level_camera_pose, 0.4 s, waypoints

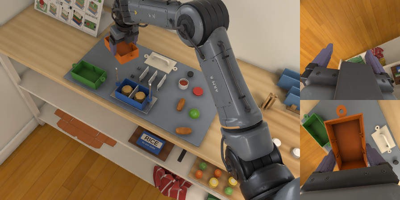R -87 760 782, -10 98 15, 82 0 57, 81. L -18 1023 -24, 0 100 0, -32 0 95, 94. Base. Camera 1794, 2 82 57, 100 -2 0
R478690445490598515582500557081 L496756244500600500468500595094 B500500500

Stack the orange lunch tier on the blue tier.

R491684415485598510554500584071
